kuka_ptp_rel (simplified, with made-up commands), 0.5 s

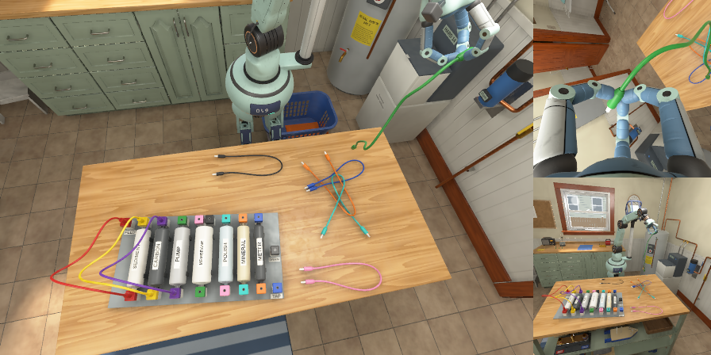R joints -24 9 58 7 62 -169, 551 263 623, 60 40 -69, -74 -4 -67, 6, tips 0 -19 132, 6 4 132, -6 5 132. Torso joints 304. Base. Camera 883 -187 937, -42 12 -90, 18 98 4

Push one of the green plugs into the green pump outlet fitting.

GRIP(0.0)
SET_index({index_x 1.0, index_y -1.0, index_z 0.0})
